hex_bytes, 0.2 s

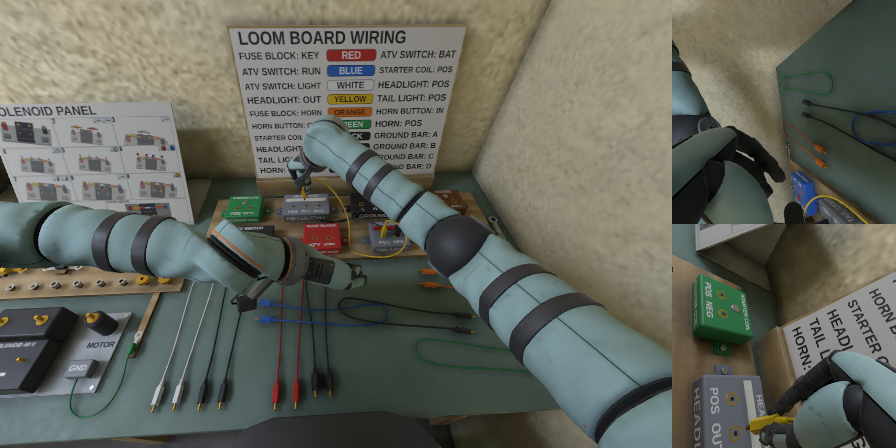R -77 440 511, 8 99 7, -68 0 73, 1, tips 12 29 105, 14 48 106, 5 37 53. L 15 397 255, 26 71 66, -93 0 37, 12, tips 14 -22 90, 14 -57 91, 5 -36 62. Base. Head -3 43. Camera 544, 0 75 67, 100 -1 0

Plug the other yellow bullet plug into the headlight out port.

809822870800800800FFF800800800800800800800800800800800800800800800DA2800800800800800800800800800800800800800800
